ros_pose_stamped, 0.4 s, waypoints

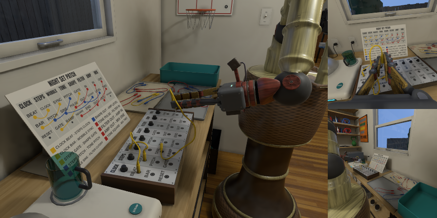R 601 444 1072, 87 -41 -28, -44 -90 -4, 8. Base. Camera 687 1012 1318, -7 -90 -42, -100 8 0
pose: {position: {x: 0.6011, y: 0.4443, z: 1.0720}, orientation: {x: 0.775, y: -0.192, z: 0.590, w: 0.119}}
gripper: {position: 0.0083}
base: {forward: 0.0000, left: 0.0000, turn_left: 0.000}

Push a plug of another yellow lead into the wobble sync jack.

pose: {position: {x: 0.6616, y: 0.4291, z: 0.9760}, orientation: {x: 0.704, y: -0.108, z: 0.693, w: 0.112}}
gripper: {position: 0.0002}
base: {forward: 0.0000, left: 0.0001, turn_left: 0.000}
